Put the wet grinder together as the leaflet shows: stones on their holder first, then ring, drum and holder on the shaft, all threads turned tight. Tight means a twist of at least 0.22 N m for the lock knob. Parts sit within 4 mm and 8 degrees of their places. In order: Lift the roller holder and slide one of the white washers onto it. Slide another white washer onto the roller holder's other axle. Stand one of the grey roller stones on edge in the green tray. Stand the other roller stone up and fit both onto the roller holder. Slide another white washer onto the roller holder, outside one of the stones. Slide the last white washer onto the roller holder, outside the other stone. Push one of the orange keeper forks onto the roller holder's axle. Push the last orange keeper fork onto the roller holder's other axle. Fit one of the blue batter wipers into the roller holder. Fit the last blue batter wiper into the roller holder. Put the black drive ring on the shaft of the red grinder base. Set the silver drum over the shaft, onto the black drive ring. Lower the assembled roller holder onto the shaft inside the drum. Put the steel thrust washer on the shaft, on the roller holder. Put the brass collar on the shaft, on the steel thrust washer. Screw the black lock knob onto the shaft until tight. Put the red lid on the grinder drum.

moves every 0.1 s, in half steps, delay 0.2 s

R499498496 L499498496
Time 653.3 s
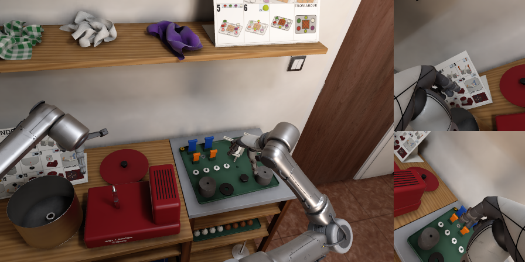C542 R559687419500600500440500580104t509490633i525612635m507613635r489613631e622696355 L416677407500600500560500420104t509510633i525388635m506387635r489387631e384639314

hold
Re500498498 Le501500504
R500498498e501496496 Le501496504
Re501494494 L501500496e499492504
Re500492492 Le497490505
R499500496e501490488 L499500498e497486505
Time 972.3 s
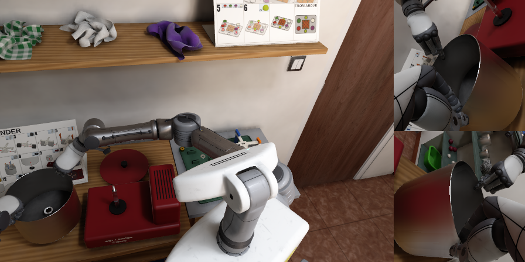C542 R389716424452585522458500409000t518545633i518557636m507549568r489546560e510663437 L365715372474596512458500409000t518454633i518443635m507451568r489453561e393674261

R546404491495508495500t505539476e523440524 L531402500494508490500t505461477
R556408492496508493500t505539476 L539406502494510490500t505461477
R564410494498510493500t505539476 L546410506494510490500t505461477
R570416493498512493500t505539477 L550414507494510490500t505461477e492466533
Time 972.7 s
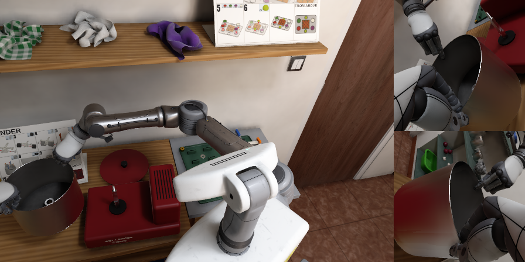C542 R398698423457588522454500411000t518545633i518557636m507549568r489546560e517651444 L371698373480598510453500412000t518454633i518443635m507451568r489453561e390666264

R578422495496512493500t505539477 L558420509494510490500t505461477e492464533
R583430497496510493500t505539477 L563428510494512490500t505461477e492472539
R589436500496510493500t505539476 L569436513494512490500t505461477e493480544
R590440502495510495500t505539476 L574440517494510490500t505461477e493478542
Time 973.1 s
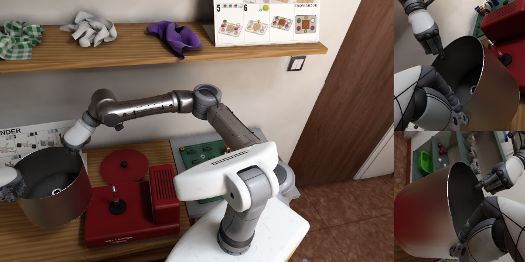C542 R413684422463590523447500415000t518546633i518557636m507549568r489546560e530640450 L382683374488599508446500416000t518454633i518442635m507451568r489453561e389659269

R594448505496510493500t505539476 L578446516492510490500t505461477e495484544
R596454506496508493500t505539477 L582454517492508490500t505461477e496490547
R597460508495508495500t505539477 L584460517494506492500t505461477e497488543
R595472510495506495500t505539477 L584470517496506493500t505461477e498490541
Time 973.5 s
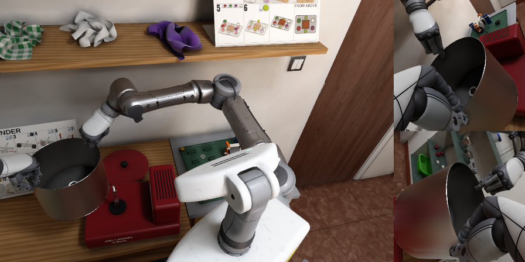C542 R429675423468592523441500419000t518545633i518557636m507549568r489546560e546633455 L395674377494600504441500419000t518454633i518443635m507451568r489453561e388655276

R588480510497504495500t505539476i510455470 L580478516496504493500t505461476i509538474
R576486509497502495500t505539476 L573486514497504495500t505461476
R564490508497502495500t505539476 L561488511499502496500t505461477
R550492507t505539477 L550492507t505461477
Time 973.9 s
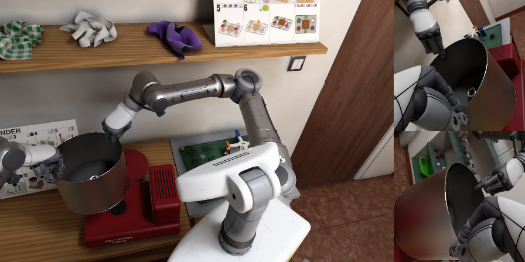C542 R448671426471593522438500421000t518545633i518557636m507549568r489546560e563631457 L412671381498600501438500421000t518454633i518443634m507451568r489453561e388653283

R540496504t505539477 L540494504499500498500t505461477
R529498501t505539477 L528496503t505461476
R518496501t505539477 L518496501t505461476
R511494499t505539477 L511494499t505461476
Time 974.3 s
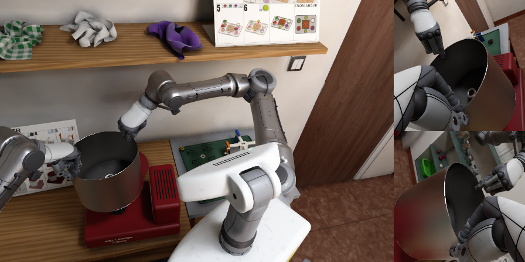C542 R458672428472594522438500422000t518545633i518557636m507549568r489546560e571631457 L422671383500600500438500422000t518454633i518443634m507451568r489453561e388654286

R507492496t505538477 Lt504461477
Rt505538477 Lt504461477
Rt505538477 Lt504461476
Rt505538477 Lt504461476
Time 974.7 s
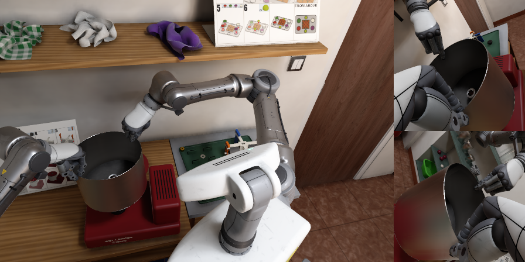C542 R459673428473594521438500422000t518545633i518557636m507549568r489546560e572631457 L423672384500600500438500422000t518454633i518443634m507451568r489453561e388655287

Rt505538477 Lt504461476
Rt505538477 Lt504461476
R504492493t505538477 L504490493t504461477
Rt505538477 Lt504461477
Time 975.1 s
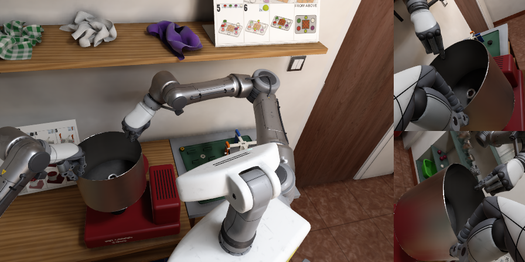C542 R459673428473594521438500422000t518545633i518557636m507549568r489546560e572631457 L423672384500600500438500422000t518454633i518443635m507451568r489453561e388655287

Rt505538477 L503490495t504461476
Rt505538477 Lt504461476
Rt505538477 Lt504461476
Rt505538477 Lt504461476
Rt505538477 Lt504461476
R505490495502500500500t505538477 Lt504461476
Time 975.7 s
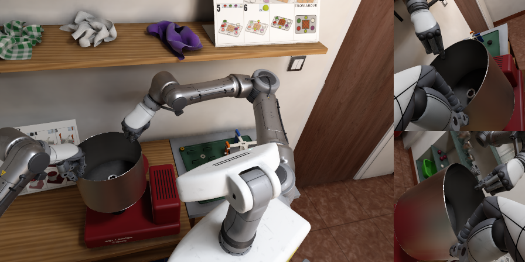C542 R459673428473594521438500422000t518546633i518557636m507549568r489546560e572631457 L423672383500600500438500422000t518454633i518443635m507451568r489453561e388655286

R505492495503500503500t505538477 L505492495501500502500t504461476
R505494495503500503500t505538477 L505494495503500505500t504461476
R507496496503500505500t505538477 L505494495505500505500t504461476
R507494496505500505500t505538477 L505494497505500505500t504461476
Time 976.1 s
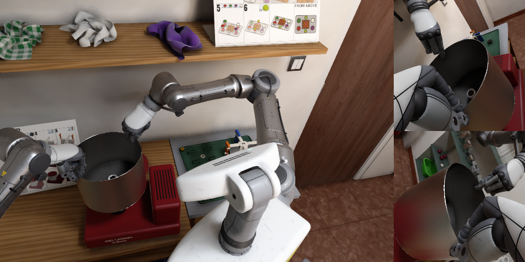C542 R459673428471593523438500422000t518546633i518557636m507549568r489546560e573631457 L423673383498600501437500422000t518454633i518443634m507451568r489453561e388655286

R505494495505500505500t505538477 L505494497505500505500t504461477
R505494495505500505500t505538477 L505494495503500505500t504461477
R505494495t505538477i510455469 L505492495503500503500t504461476
R505494495t505538478 L505490495501500502500t504461476
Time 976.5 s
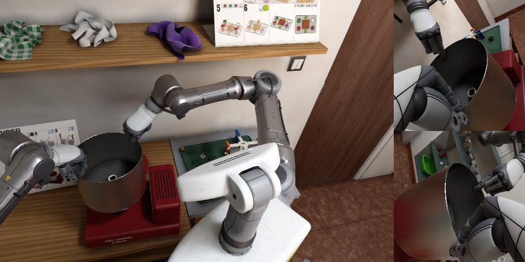C542 R460674428467591526438500421000t518546633i518557636m507549568r489546560e575632457 L423674384494600505437500422000t518454633i518443635m507451568r489453561e388656285

R505492495502502500500t505538478 L503490497t504461477
Rt505538478 L503490497t504461477
Rt505538478 Lt504461477
Rt505538478 Lt504461477i509539474
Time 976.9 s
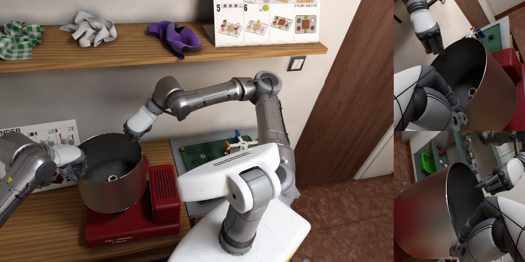C542 R460674428467591527437500422000t518546633i518557636m507549568r489546560e575632457 L423674384493600505437500422000t518454633i518443635m507451568r489453561e388656284

Rt505538478 Lt504461477
R503490497t505538478 L501490496t504461477
R500492498t505538478 L500490498t504462477
R498492500t505537478 L498490500t504462477
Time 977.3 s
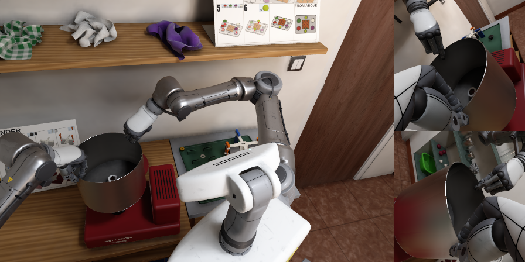C542 R459674428467590527437500422000t518546633i518557636m507549568r489546560e575632457 L423674384493600505437500422000t518454633i518442635m507451568r489453561e388656284

R496492501t505538478 L496490501t504462477
R498492500t505538478 L496492501t504462477
R500494498500500500500t505538478 L498494500t504462477
R503500497t505537478 L503500497t504462477
